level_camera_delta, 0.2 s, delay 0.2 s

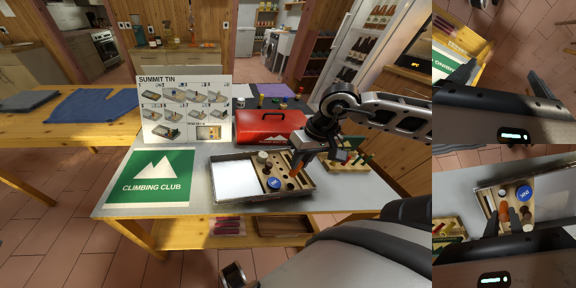R 254 347 282, 0 100 1, -99 0 -13, 22. L -425 282 33, 0 100 0, -91 0 -41, 110. Base. Head -24 43. Camera 470, 0 68 73, 100 0 0

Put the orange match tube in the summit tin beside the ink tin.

R503532484499500500478 L500500500 B500500500
